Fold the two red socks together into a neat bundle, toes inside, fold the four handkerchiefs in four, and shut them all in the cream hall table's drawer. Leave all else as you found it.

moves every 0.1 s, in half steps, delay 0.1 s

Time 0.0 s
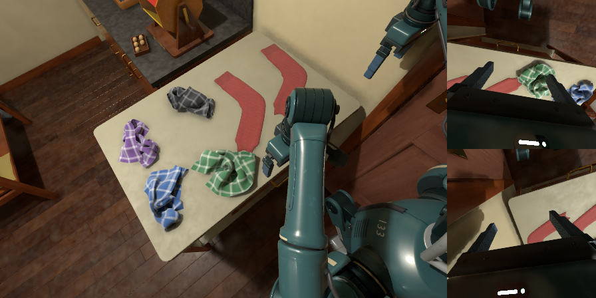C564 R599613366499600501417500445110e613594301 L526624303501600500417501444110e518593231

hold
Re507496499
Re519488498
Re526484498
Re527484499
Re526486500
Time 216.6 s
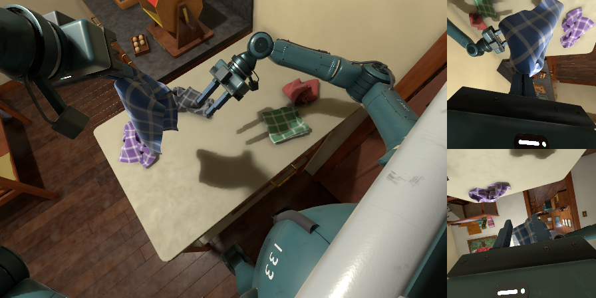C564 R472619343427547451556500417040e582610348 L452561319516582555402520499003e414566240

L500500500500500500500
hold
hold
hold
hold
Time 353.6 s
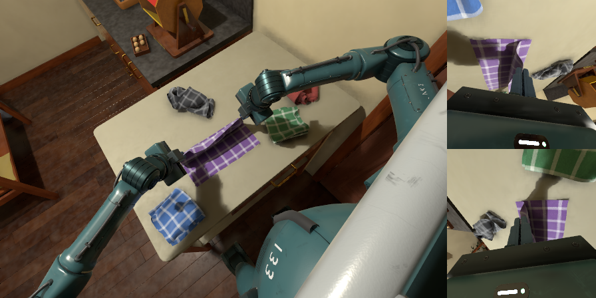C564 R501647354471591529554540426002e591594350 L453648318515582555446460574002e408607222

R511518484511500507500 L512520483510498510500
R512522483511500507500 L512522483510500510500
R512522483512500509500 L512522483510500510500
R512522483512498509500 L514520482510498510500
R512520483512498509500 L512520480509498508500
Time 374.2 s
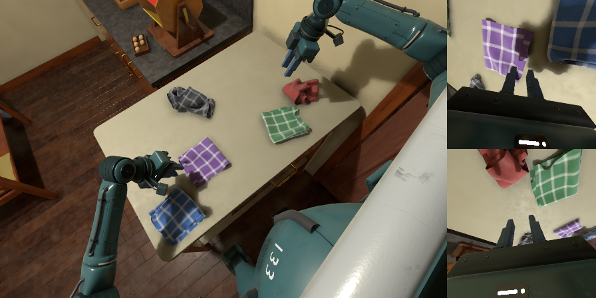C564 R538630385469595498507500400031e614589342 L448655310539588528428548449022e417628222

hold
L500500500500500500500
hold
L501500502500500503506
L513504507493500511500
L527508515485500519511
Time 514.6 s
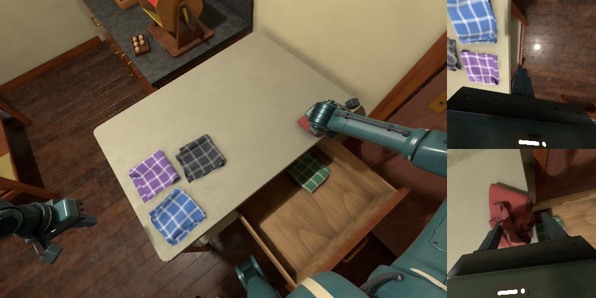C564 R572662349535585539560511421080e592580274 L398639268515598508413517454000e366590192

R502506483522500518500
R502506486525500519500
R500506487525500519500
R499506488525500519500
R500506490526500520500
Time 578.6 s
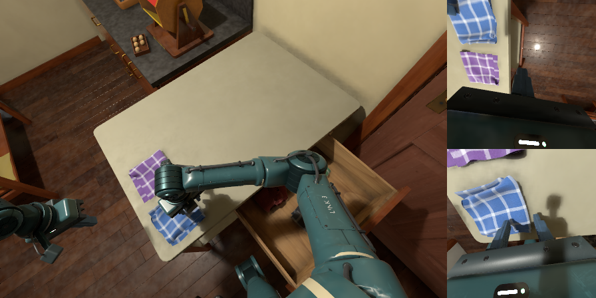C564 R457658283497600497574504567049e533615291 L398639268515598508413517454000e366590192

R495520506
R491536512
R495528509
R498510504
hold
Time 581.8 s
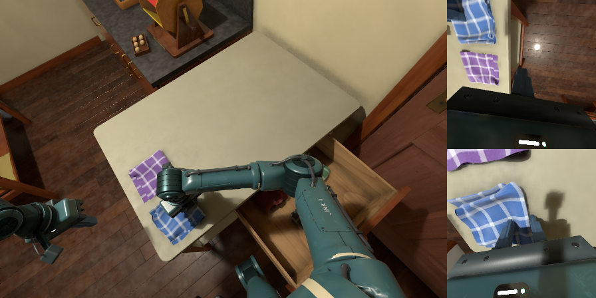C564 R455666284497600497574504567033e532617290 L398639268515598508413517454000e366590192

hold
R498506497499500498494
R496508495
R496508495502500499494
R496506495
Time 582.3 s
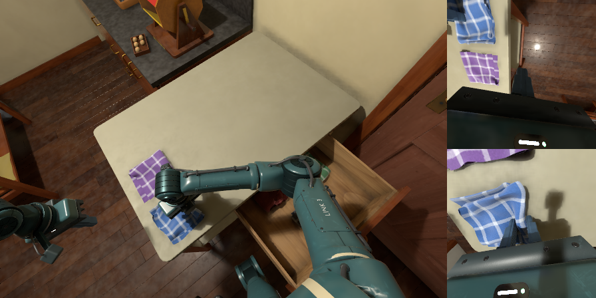C564 R454666283497600497574505567018e531618290 L399638268515598508413517454000e366590192

R495508494500500500493
R495508494
R495506494499500498493
R496508495
R496508495500500500494
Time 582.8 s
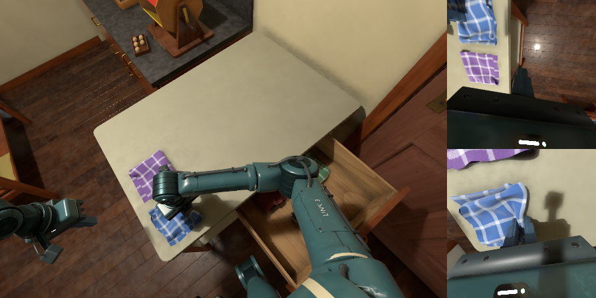C564 R453666282497600497574504567012e529618289 L399638268515598508413517454000e366590192

R497510492500500500494
R497510492499500498495
R498510494500500497495
R499508496
hold
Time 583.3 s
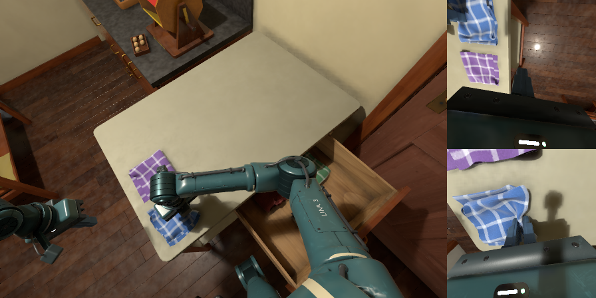C564 R452665282497600497575504566010e528618289 L399638268515598508413517454000e366590192

R502510496
hold
hold
hold
hold
hold
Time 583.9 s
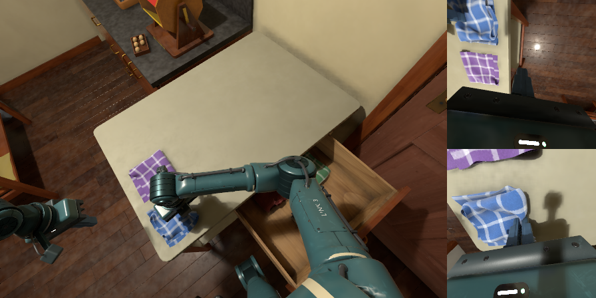C564 R452665281497600498575504566005e528618289 L399638268515598508413517454000e366590192

R500504497497498500500
R500488497494498505490
R500470497490500510500
R499458496489500511500
R498456497489500511500
R496454498490500510500
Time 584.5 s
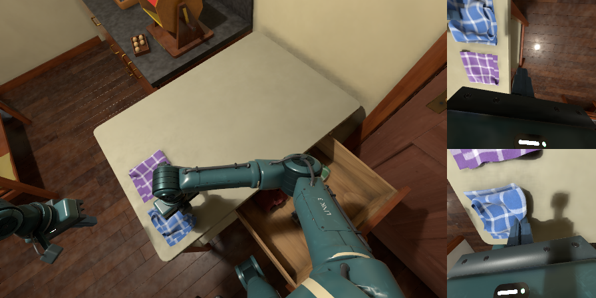C564 R452660281491599491574513566003e531617290 L399638268515598508413517454000e366590192

R498454497490500510500
R500454500492502509500
R503454500495504506500
R504454502496504505500
R505454504497504502500
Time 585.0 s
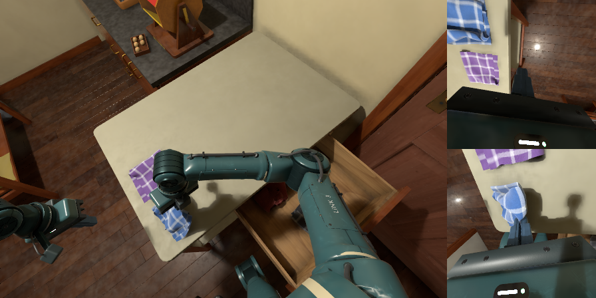C564 R452647280482597484573524564003e534613292 L398638268515598508413517454000e366590192

R505454504497504502500
R502458503497504502500
R501476502497504502500
R501492502
hold
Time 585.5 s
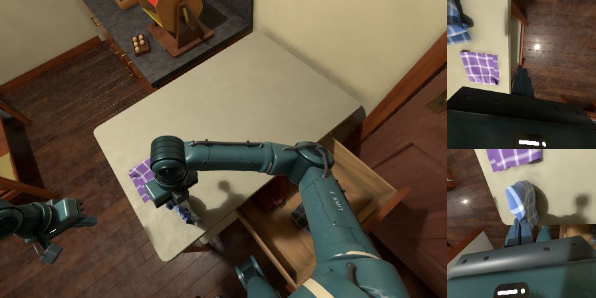C564 R453636281479596482575527560003e534610294 L398638268515598508413517453000e366590192

R500500500
hold
hold
hold
hold
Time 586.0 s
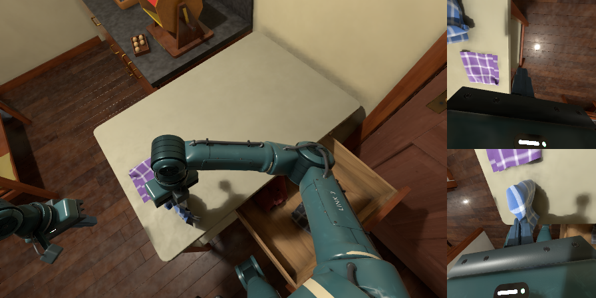C564 R453636281479596482575528560003e535610294 L398638268515598508413517454000e366590192

hold
hold
hold
hold
hold
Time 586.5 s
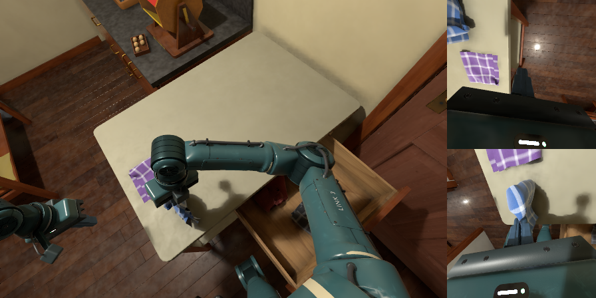C564 R453636281479596482575528560003e535610294 L398638268515598508413517454000e366590192

hold
hold
hold
hold
hold
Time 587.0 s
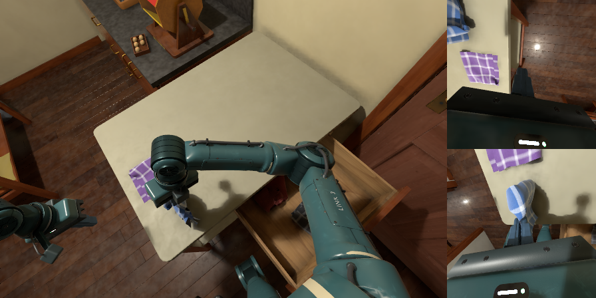C564 R453636281479596482575528560003e535610294 L398638268515598508413517454000e366590192

hold
hold
hold
R519482518500514500500
R538468539500530500500
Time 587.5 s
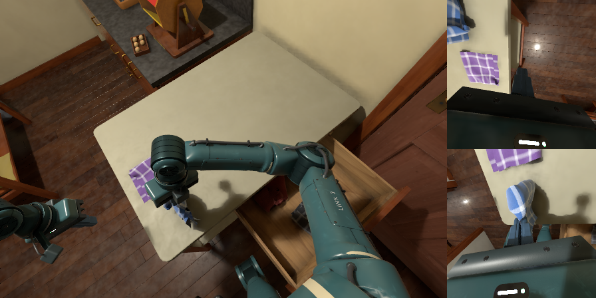C564 R453636281479596482575528560003e535610294 L398639268515598508413517454000e366590192

R548474546500536500500
R549490543500536500500
R549498543500536500500
R550498545500536500500
R552498544500536500500
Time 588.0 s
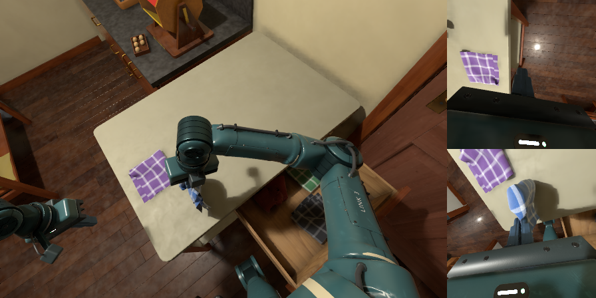C564 R465631292474596490590528535003e548606294 L398639268516598508413517454000e366590192

R550498542500536500500
R550498542499536498500
R552498544499536498500
R552500541500536500500
R555498538502536499500
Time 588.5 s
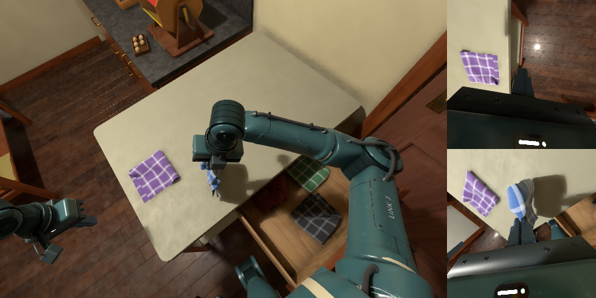C564 R478631304472596498596528503003e563602290 L398639268516598508413517454000e366590192

R560500532502536499500
R562500528500536500500
R562500528500534500500
R564500526500536500500
R564500526500536500500
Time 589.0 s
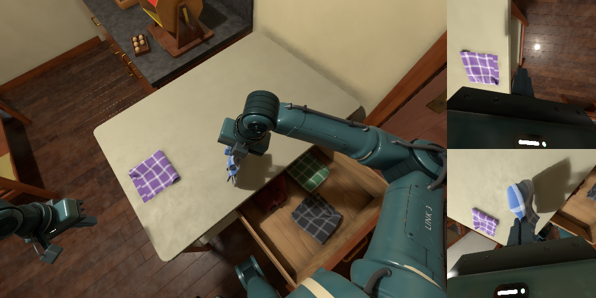C564 R494631313474596508592528471003e578594284 L398638268515598508413517454000e366590192

R564500526500536500500
R564500526500536500500
R564500526499536498500
R564500526499536498500
R564500524500536500500
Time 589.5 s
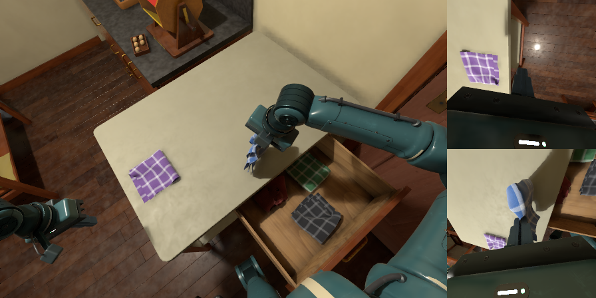C564 R512631320478596516577528442003e590579276 L398638268515598508413517454000e366590192

R565500512500536500500
R565502502500534500500
R566502497500534500500
R566502497500536500500
R567502498500536500500
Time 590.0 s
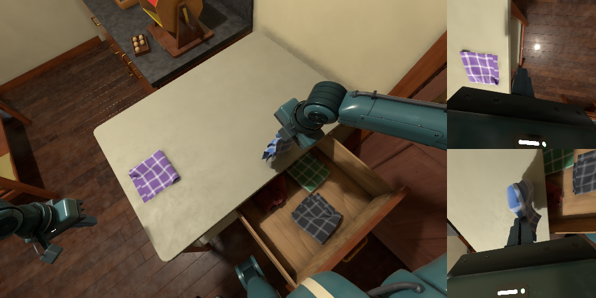C564 R529631324484596523553528420003e596559267 L398639268515598508413517453000e366590192

R566502497499536498500
R566502497499536498500
R566502497500536500500
R566502497500536500500
R566502497500536500500
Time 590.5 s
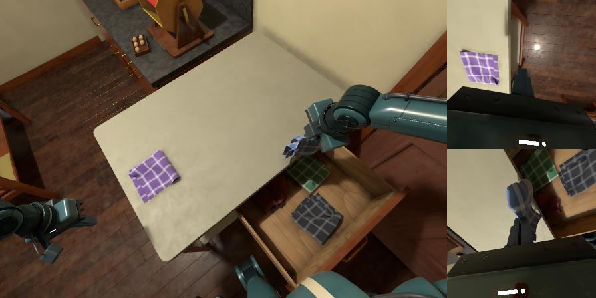C564 R548632323493596527523528407003e596546258 L398639268515598508413517454000e366590192

R566502497499536498500
R565502495499536498500
R560508486500536497500
R554516478499536496500
R549520472498534494500
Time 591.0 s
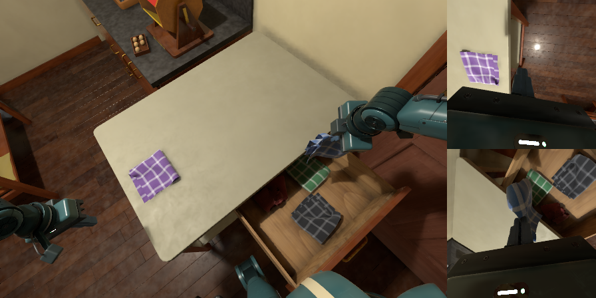C564 R565632321502596528491528404003e596539252 L398639268515598508413517454000e366590192

R548522470498534494500
R547522469498536494500
R545522470498536494500
R548522470498536494500
R544520471498532497500
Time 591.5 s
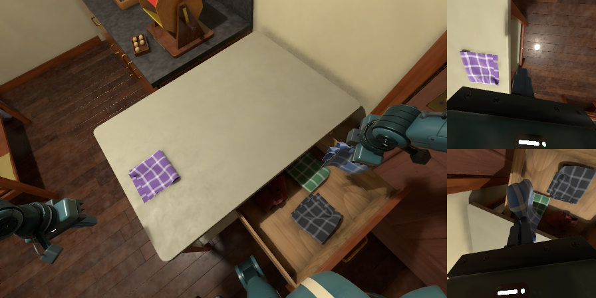C564 R578638314516596523462527412003e594536251 L398638268515598508413517454000e366590192

R526512482499520498500
R508504494499508498500
hold
R500500500
hold
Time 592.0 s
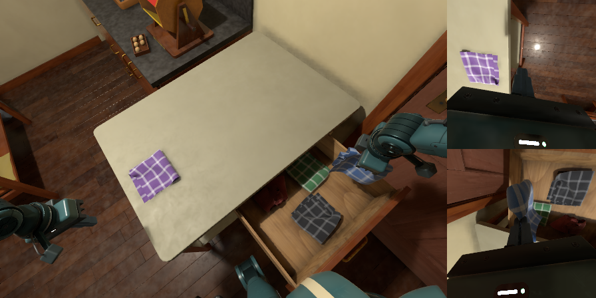C564 R584641310521596519449527419003e594535251 L398639268515598508413517453000e366590192

hold
hold
hold
hold
hold
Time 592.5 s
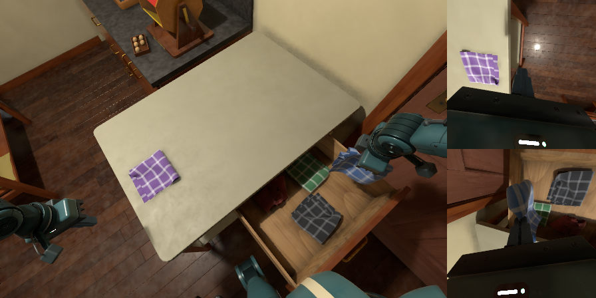C564 R584641310521596519449527419003e594535251 L398639268515598508413517454000e366590192

R520510487500514497500
R539522475499528496500
R544538478499530496500
R540550486498526497500
R538562493498522497500
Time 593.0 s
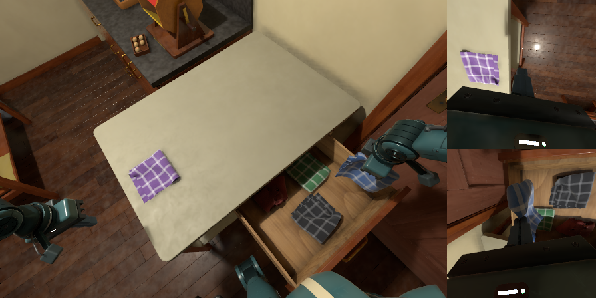C564 R591646306526595515438528427003e594536253 L398638268515598508413517454000e366590192

R536570497498516497500
R530572499499514496500
R526574500500512497500
R518576504499508498500
R512572506499506498500
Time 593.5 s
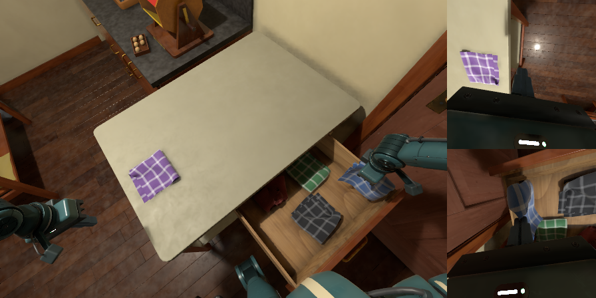C564 R599664305530595509428529437003e596550262 L398638268515598508413517454000e366590192

R505546504
hold
hold
hold
hold
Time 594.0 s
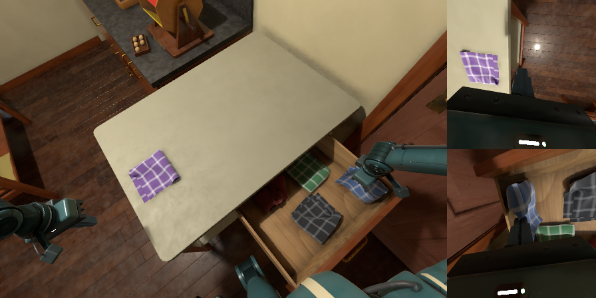C564 R601674306531595507426529439003e596558266 L398638268515598508413517454000e366590192

hold
hold
hold
hold
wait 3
R510504513506500495500
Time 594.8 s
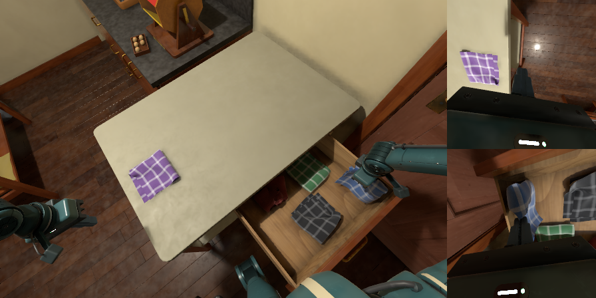C564 R601674306531595507426529439003e596558266 L398639268515598508413517454000e366590192

R521508524511500491500
R525510529513498490500
R522512526515498491500
R511520514512498493500
R498528501508500497500
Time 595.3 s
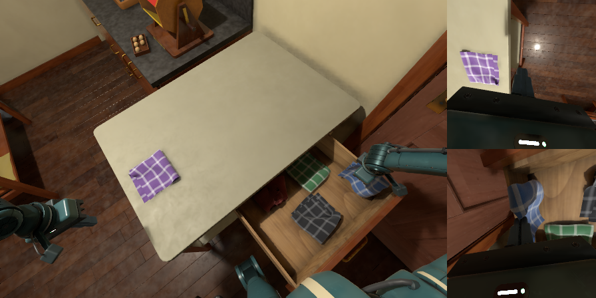C564 R606677312538591518430540442003e596561267 L398638268515598508413517454000e366590192

R487524490
R476516483
R471510479
R471510479
R471512479
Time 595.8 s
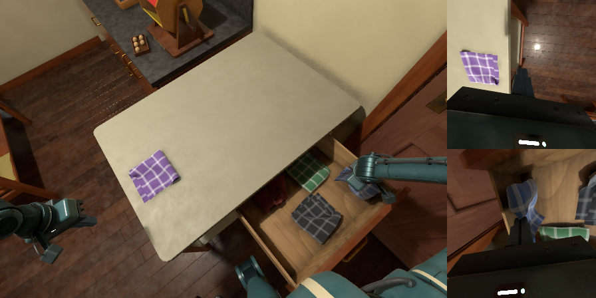C564 R601682308538590520430542442003e596566268 L398639268515598508413517453000e366590192

R471512479
R474510480
R473510478
R474510480
R472512481500500497500
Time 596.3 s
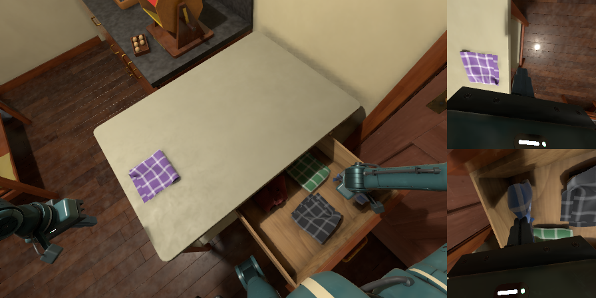C564 R594685303538590520430542442003e596568269 L398639268515598508413517454000e366590192

R472514481499500496500
R475512481
R485508487
hold
R500500500
